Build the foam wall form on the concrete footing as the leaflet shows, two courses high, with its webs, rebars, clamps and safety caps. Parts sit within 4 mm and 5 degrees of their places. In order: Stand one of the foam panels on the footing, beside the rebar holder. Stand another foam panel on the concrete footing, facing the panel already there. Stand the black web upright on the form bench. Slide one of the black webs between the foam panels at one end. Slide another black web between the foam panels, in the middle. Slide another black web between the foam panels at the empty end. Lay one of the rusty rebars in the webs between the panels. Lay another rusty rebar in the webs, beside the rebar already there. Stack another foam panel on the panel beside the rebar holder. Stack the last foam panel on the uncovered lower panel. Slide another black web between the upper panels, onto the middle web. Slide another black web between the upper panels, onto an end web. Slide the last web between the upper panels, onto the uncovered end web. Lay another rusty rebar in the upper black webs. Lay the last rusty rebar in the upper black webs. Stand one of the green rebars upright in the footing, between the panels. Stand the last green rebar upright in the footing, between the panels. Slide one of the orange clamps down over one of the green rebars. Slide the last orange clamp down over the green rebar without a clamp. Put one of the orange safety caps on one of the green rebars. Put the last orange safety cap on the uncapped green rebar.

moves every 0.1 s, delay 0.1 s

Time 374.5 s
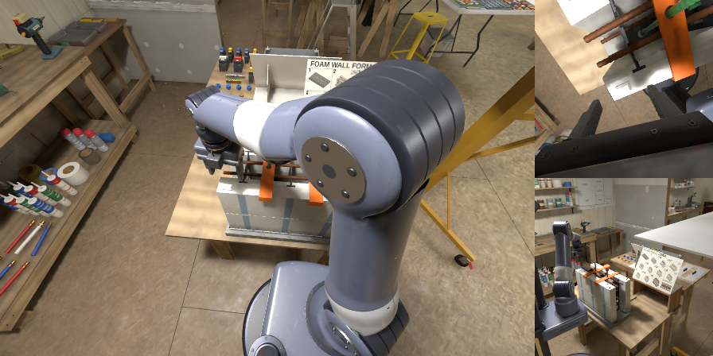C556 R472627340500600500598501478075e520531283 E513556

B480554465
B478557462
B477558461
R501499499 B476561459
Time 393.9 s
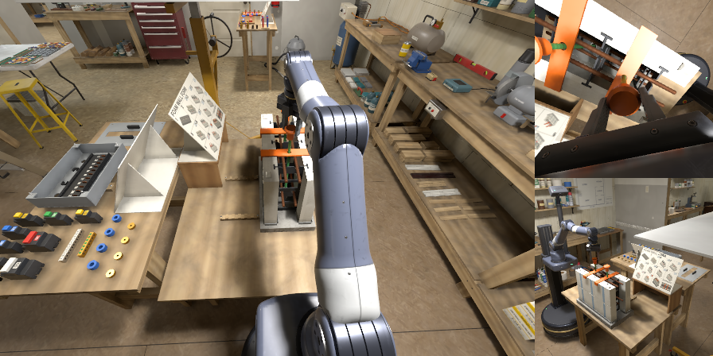C548 R523618417500600501574500433048e532557332 E499548

R500504499
R501504498
R501504498
R501503499
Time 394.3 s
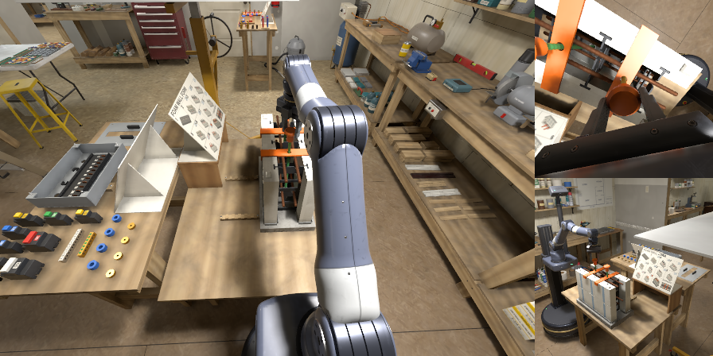C548 R523620417501600500574500433048e532557332 E499548

R500503499
R500503499
hold
hold
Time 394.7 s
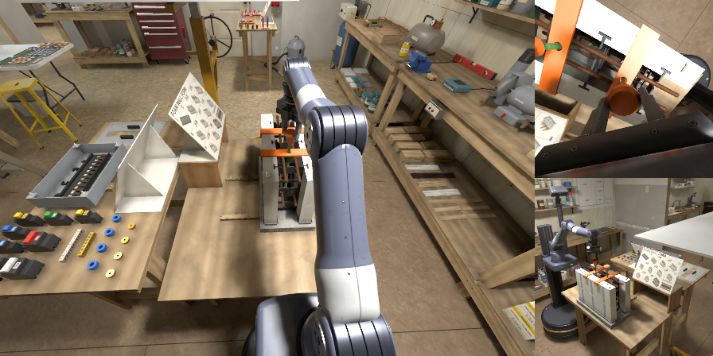C548 R522621417501600501574500433048e532557333 E499548

R501499499
hold
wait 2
R500500499500500500527
hold
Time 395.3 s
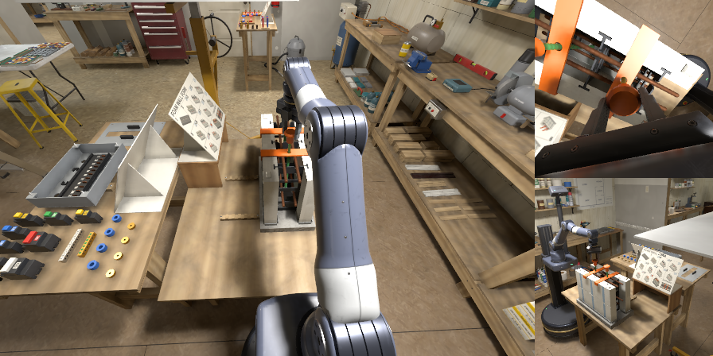C548 R522621417501600501574500433048e532558333 E499548

R501501498
hold
hold
hold
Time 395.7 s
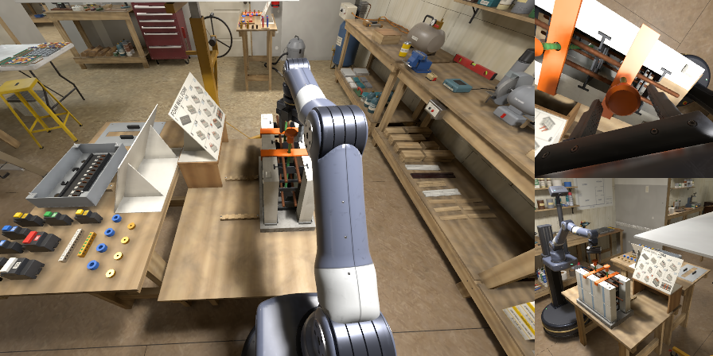C548 R523622417501600500574500433075e532557332 E499548

hold
hold
hold
hold
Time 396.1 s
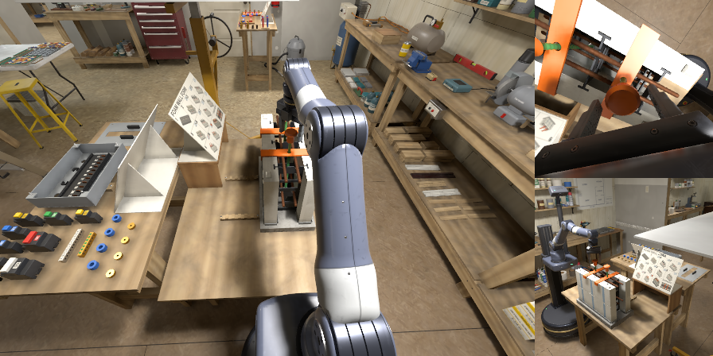C548 R523622417501600500574500433075e532557332 E499548

R501498499
R501494499
R501489499
R501482498
R501476496
